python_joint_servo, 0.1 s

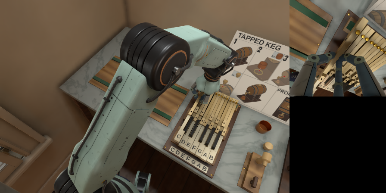R joints 38 31 89 9 55 68, 406 -323 72, -2 5 -100, -36 -93 -4, 6, tips 0 -15 146, 5 8 143, -6 7 143. Torso joints 208. Base. Camera -52 -169 743, 54 12 -84, 17 -98 -2
arm.servo_j([0.667, 0.538, 1.556, 0.165, 0.962, 1.182])
arm.gripper.move(0.006)
arm.move_thumb(0.000, -0.015, 0.146)
arm.move_index(0.005, 0.008, 0.143)
arm.move_middle(-0.006, 0.007, 0.143)
torso.move(0.208)
base.move(0.000, 0.000, 0.000)

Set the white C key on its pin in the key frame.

arm.servo_j([0.670, 0.528, 1.597, 0.185, 0.902, 1.162])
arm.gripper.move(0.013)
arm.move_thumb(0.000, 0.010, 0.131)
arm.move_index(-0.016, -0.009, 0.125)
arm.move_middle(0.014, -0.009, 0.125)
